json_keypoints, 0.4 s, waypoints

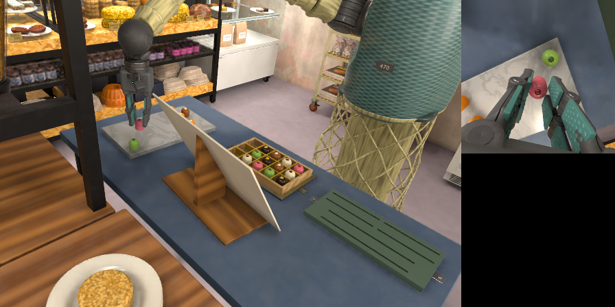R 873 -465 96, 0 1 -100, 62 -78 0, 25. Camera 1457 272 586, -69 -48 -54, -61 78 10
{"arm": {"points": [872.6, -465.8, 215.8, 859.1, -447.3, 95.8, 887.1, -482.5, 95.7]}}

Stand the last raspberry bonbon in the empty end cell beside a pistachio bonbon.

{"arm": {"points": [770.9, -355.7, 220.5, 764.3, -334.1, 100.7, 777.6, -375.1, 100.4]}}
